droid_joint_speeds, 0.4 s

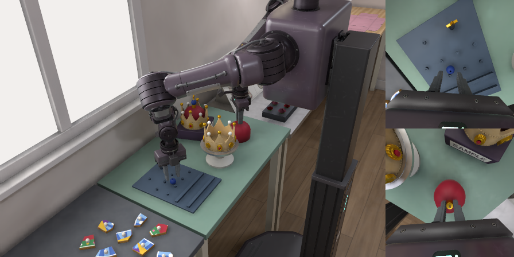R joints 83 43 -124 111 -55 -18 -71, 360 -185 96, 0 0 -100, 70 -71 0, 17. L joints 79 44 -124 93 -49 -10 -73, 424 243 55, 0 0 -100, -52 -86 0, 34. Torso joints 857. Base. Camera -296 1084 966, 49 -68 -54, -83 -56 -5

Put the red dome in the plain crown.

[0.32, 0.04, 0.15, 0.34, -0.36, 0.18, 0.27, 0.87, -0.01, 0.00, 0.00, 0.00, 0.01, 0.00, 0.00, 0.69, 0.003, 0.000, 0.000, 0.000]
